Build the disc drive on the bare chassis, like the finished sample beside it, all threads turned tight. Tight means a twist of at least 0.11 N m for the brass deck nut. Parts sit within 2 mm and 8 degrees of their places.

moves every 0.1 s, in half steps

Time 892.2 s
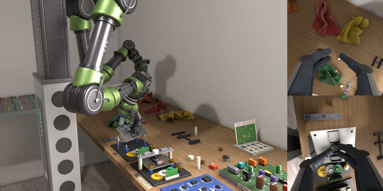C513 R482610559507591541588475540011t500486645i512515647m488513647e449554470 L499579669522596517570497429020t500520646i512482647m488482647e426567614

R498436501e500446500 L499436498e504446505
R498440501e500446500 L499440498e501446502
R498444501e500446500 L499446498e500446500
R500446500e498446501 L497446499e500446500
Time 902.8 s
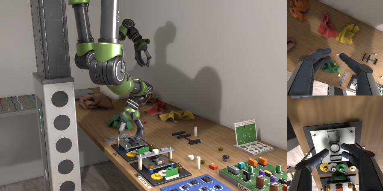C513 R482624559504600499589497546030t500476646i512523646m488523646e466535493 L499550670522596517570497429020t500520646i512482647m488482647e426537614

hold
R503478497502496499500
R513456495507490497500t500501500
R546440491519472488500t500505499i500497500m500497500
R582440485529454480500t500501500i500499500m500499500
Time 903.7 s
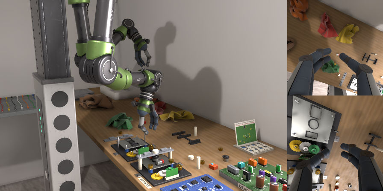C513 R506612556515597519557476578028t500477646i512522646m488522646e459534490 L499550669522596517570497429020t500520646i512482647m488482647e426537614

R655492478479414485500
R655496478473414496500
R655498478472414507500
R656498475475414512500
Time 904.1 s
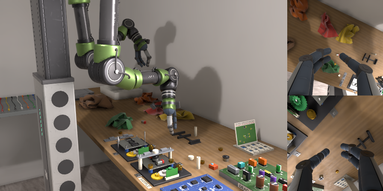C513 R531611553510598515512484598028t500477646i512522646m488522646e466537504 L499550670522596517570497429020t500520646i512482647m488482647e426537614

R662498475479412513500
R668502472487408510500
R669508472491404506500
R668514472496404501500
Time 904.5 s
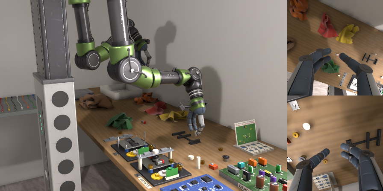C513 R557612549497600509463491592028t500477646i512522646m488522646e481537516 L499550670522596517570497429020t500520646i512482647m488482647e426537614

R651528475497414499500
R627540480499428498500
R585544488499452498500
R547538494
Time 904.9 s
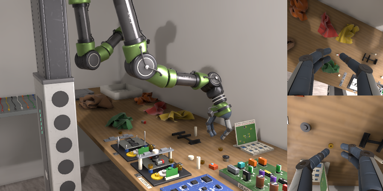C513 R579618546493600506428491569028t500477646i512522646m488522646e495535521 L499550669522596517570497429020t500520646i512482647m488482647e426537614

R518526497
R504514500501496497500
R500506500
hold
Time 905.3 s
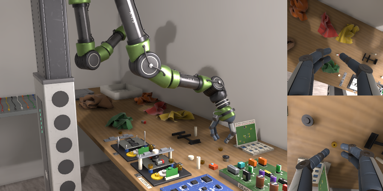C513 R582621546493600506425491565028t500477646i512522646m488522646e498534522 L499550669522596517570497429020t500520646i512482647m488482647e426537613

hold
hold
hold
R499516498
R499532498
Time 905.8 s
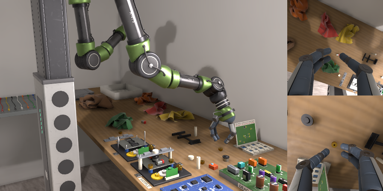C513 R582622546493600506425491565028t500477646i512522646m488522646e498534522 L499550669522596517570497429020t500520646i512482647m488482647e426537614

R499544496
R499544496
R499536498
R498528501t500505500i500496500m500496500
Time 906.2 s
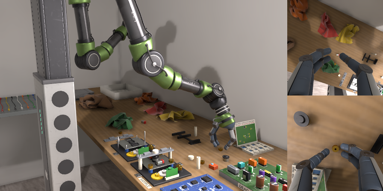C513 R582629546493600506425491565028t500477646i512522646m488522646e501533523 L499550669522596517570497429020t500520646i512482647m488482647e426537614

R497516499
Rt500506500i500496500m500496500
Rt500506500i500495500m500496500
Rt500505500m500496500
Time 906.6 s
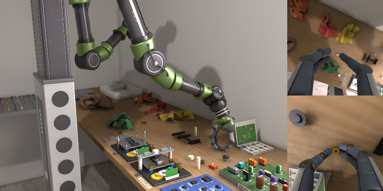C513 R582631546493600506425491565017t500483646i512517646m488518646e502532524 L499550669522596517570497429020t500520646i512482647m488482647e426537613

Rt500506500i500495500m500496500
Rt500506500i500495500m500495500
Rt500501499i500499500m500499500
Rt500504498i500497499m500497499
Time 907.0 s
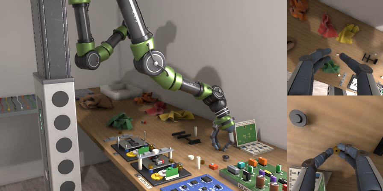C513 R582631545493600506425491565010t500487646i512515647m488515647e502532524 L499550669522596517570497429020t500520646i512482647m488482647e426537614

Rt500507497i500495498m500495498
Rt500509496i500494497m500494497
hold
Rt500509497i500493498m500493498
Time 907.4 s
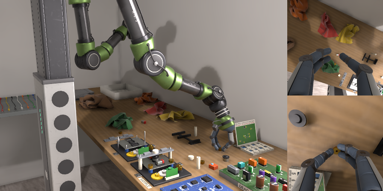C513 R582631546493600506425491565009t500488645i512514646m488515646e502532524 L499550669522596517570497429020t500520646i512482647m488482647e426537614

Rt500508497i500493498
hold
hold
R497482499
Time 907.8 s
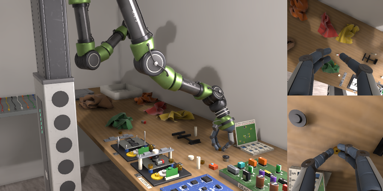C513 R582631546493600506425491565009t500488645i512514647m488514647e502532524 L499550669522596517570497429020t500520646i512482647m488482647e426537614

R497462499
R496438500
R489424500500496500500
R463432504500480500500
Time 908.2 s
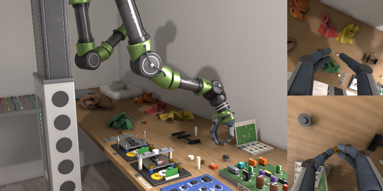C513 R581623546494600506425491565008t500489645i512514647m488514647e498534522 L499550669522596517570497429020t500520646i512482647m488482647e426537614

R433450509500462500500
R397470513500444500500
R376480517500430500500
R355488519501418502500
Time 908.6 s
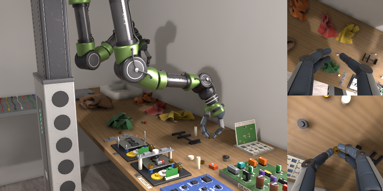C513 R568617547492600504410491542008t500489645i512514647m488514647e481537515 L499550669522596517570497429020t500520646i512482647m488482647e426537614

R340492520501410502500
R332496521501406502500
R328498523500404500500
R328500523500402500500
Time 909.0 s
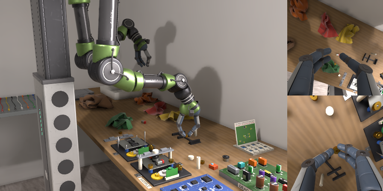C513 R541616551491600498401491492008t500489645i512514647m488514647e460536502 L499550669522596517570497429020t500520646i512482647m488482647e426537614

R328500523501402502500
R334500520501406502500
R344502519501412502500
R360504517501422502500
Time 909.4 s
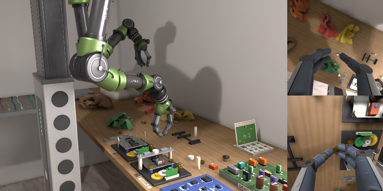C513 R514615554493600493419490442008t500489645i512514647m488514647e452531484 L499550669522596517570497429020t500520646i512482647m488482647e426537614

R379508515501434502500
R416518510501454502500
R455526505
R482526503
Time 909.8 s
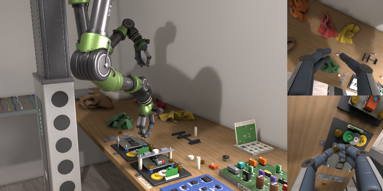C513 R498618555496599491441490420008t500489645i512514647m488514647e456528474 L499550669522596517570497429020t500520646i512482647m488482647e426537614

hold
R496508501501500502500
Rt500507498i500492497m500493497
hold
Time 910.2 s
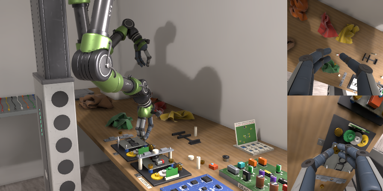C513 R498620556495599491442490420008t500489645i512514646m488514647e457529475 L499550669522596517570497429020t500520646i512482647m488482647e426537614

hold
R500504500501500502500
R500508500501500504500
R500512500
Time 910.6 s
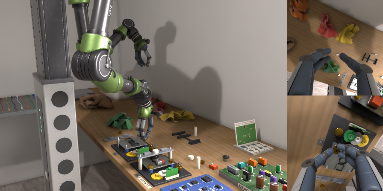C513 R498621556494599491442489419008t500488646i512513646m488514646e456529476 L499550669522596517570497429020t500520646i512482647m488482647e426537614

R498512501
R497512499501500502500
R497510499
R499508498
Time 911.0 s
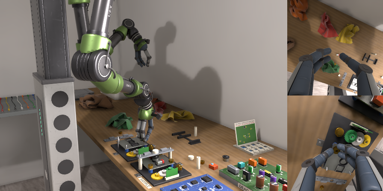C513 R498623556492599492442489419008t500488646i512513646m488514646e456529477 L499550669522596517570497429020t500520646i512482647m488482647e426537614

hold
hold
hold
R500504500t500511495i500490496m500493498
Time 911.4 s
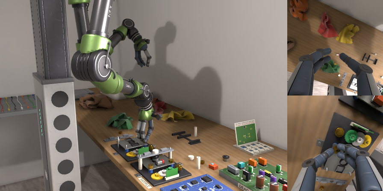C513 R498623556492599492442489419007t500489646i512513646m488512645e456529477 L499550669522596517570497429020t500520646i512482647m488482647e426537614

R500506500t500512495i500489496
R499510498
R499512498500506500500
R499512496500530500500
R500512496500558500500
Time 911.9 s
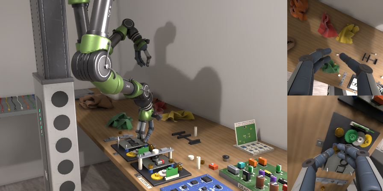C513 R498623556492599492438489422006t500489645i512513646m488512645e456529477 L499550669522596517570497429020t500520646i512482647m488482647e426537614

R502510495500582500500
R502510493500604500500
R502510493499618498500
R501510491499630498500
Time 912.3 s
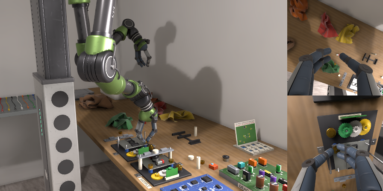C513 R498624556488599497408488464006t500489646i512513646m488511645e461530477 L499550669522596517570497429020t500520646i512482647m488482647e426537614

R501508491499636496500
R498508490499638496500
R498508490497638499500
R496508491497638499500t500512494m500495499
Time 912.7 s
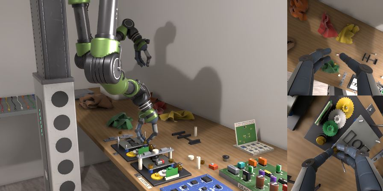C513 R498624555490599507408488538006t500489646i512513646m488511645e465532482 L499550669522596517570497429020t500520646i512482647m488482647e426537614

R494508491496632500500
R495508493496596500500
hold
hold
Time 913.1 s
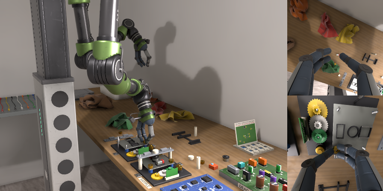C513 R498624554496599510444489582006t500489645i512513646m488511644e466534487 L499550669522596517570497429020t500520646i512482647m488482647e426537614

R499506496498508501500
hold
hold
R498508501488498496500t500506498i500495498m500498500
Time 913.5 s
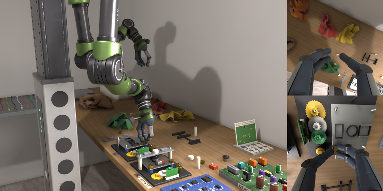C513 R498624554496599510447489584006t500489645i512513646m488511645e466534487 L499550669522596517570497429020t500520646i512482647m488482647e426537614

R496510506477494492500t500499500i500499500m500499500
R496510506479494491500t500498500i500501500m500501500
R497510503487488494500t500498500i500503500m500503501
R498506501494454496500t500498499i500504500m500505501
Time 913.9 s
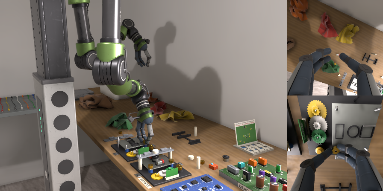C513 R498625555500600501444499583011t500485646i512514646m488513645e469536492 L499550670522596517570497429020t500520646i512482647m488482647e426538614

R498502501497416499500t500493500i500507500m500508501
R498498501499386498500t500492499i500507500m500507501
R498498501500374500500t500494500i500504500
R497498499502368499500t500498500m500502501
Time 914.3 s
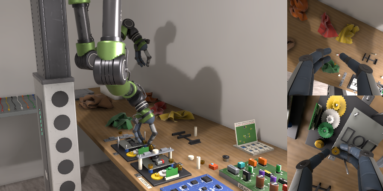C513 R498625555499600500409500541025t500478645i512521646m488520646e470534485 L499550669522596517570497429020t500520646i512482647m488482647e426537614

R498498501502366499500
R497498499501364497500
R497498499501368497500t500503500i500498500m500497500
R497498499503386497500t500503499i500499500m500498500
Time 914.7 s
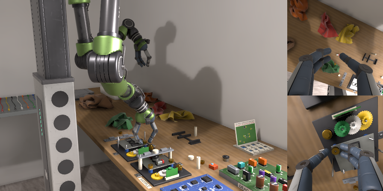C513 R498625555499600499406499466025t500478645i512521646m488520646e467530475 L499550669522596517570497429020t500520646i512482647m488482647e426537614

R498498501504406499500t500507498i500495499m500495499
R498498501504420499500t500501500i500501500m500499500
R501498502504434499500t500503499i500498499m500497499
R503498501t500506498i500495499m500495498
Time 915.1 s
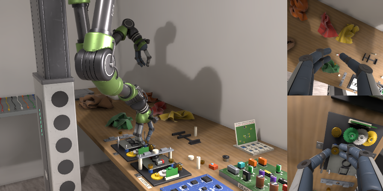C513 R497625555499600499434499425019t500482644i512519646m488517646e459528472 L499550669522596517570497429020t500520646i512482647m488482647e426537614

R502498499501490497500t500511496i500492498m500492497
R499500498500524500500t500509497i500493498m500493498
R499500496500550500500i500494498
R499500498500566500500t500508498i500494499
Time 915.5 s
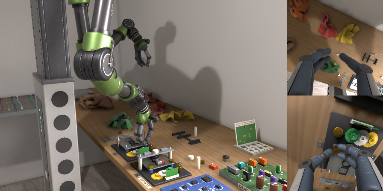C513 R497625556499600500430499428010t500486643i512514645m488511644e460528472 L499550670522596517570497429020t500520646i512482647m488482647e426537614

R501500497500586500500t500508497m500498500
R501500497500608500500t500509497i500495499
R501500497499624498500m500497500
R501500497499634498500m500496499
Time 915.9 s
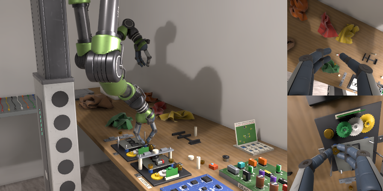C513 R498625555498600500403498475009t500486643i512513645m488511645e467530475 L499550669522596517570497429020t500520646i512482647m488482647e426537614

R499500498499636496500t500510497
R499500496497636499500
R499500496497636499500
R497500497497638499500t500509497
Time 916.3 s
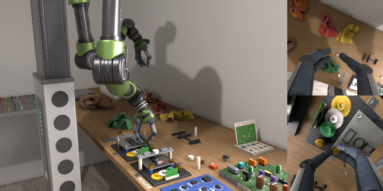C513 R498625555499600501413499549008t500487644i512513645m488511645e469534486 L499550669522596517570497429020t500520646i512482647m488482647e426537614

R497500499497610499500t500504498i500497499m500498499
R497500499497564499500t500499500i500501500m500501500
R498500501498500501500t500498500i500502500m500502500
R498500501498440501500
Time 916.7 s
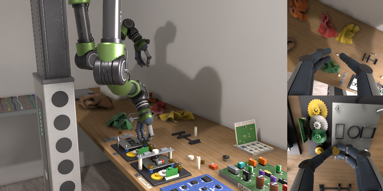C513 R498625555500600500442500581011t500484644i512514645m488512645e469536492 L499550670522596517570497429020t500520646i512482647m488482647e426537614

R498498501500396500500
R500498500499376498500
R500498500501368497500
R498498501501366497500t500502499i500499500
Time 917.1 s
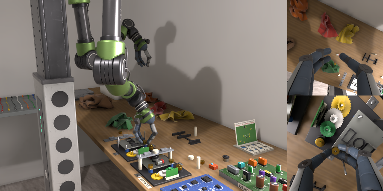C513 R498625555499600500405499531013t500484644i512516645m488513645e469533484 L499550669522596517570497429020t500520646i512482647m488482647e426537614

R498498501501364497500
R496498501502364499500
R497498499502378499500t500501500
R497498499504398499500
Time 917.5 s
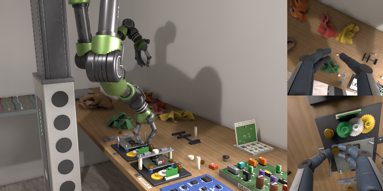C513 R497625555499600499410498457013t500484644i512515645m488513645e465530474 L499550669522596517570497429020t500520646i512482647m488482647e426537614

R498498501503416497500
R500498500503426497500t500497501i500500501m500501502
R501498502503450497500t500497501i500498501m500499502
R503498501502476499500
